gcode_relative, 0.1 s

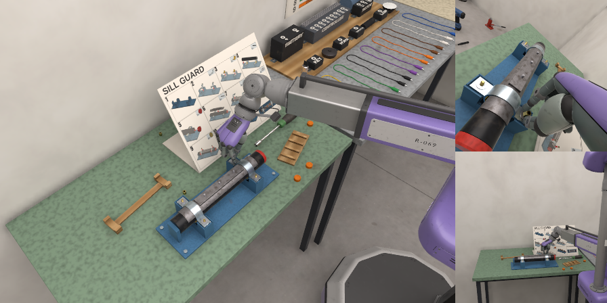R 670 269 82, 0 0 -100, 6 100 0, 0, tips 9 39 123, 23 56 121, 6 37 81, -8 31 74, -17 31 64. Base. Camera 198 811 929, 45 -48 -75, -75 -66 -2

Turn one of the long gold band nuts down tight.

G91 G1 X0.0 Y0.0 Z0.0 A0.0 B0.0 C0.0 S0.3
M100 (index) -1.8 0.6 0.1
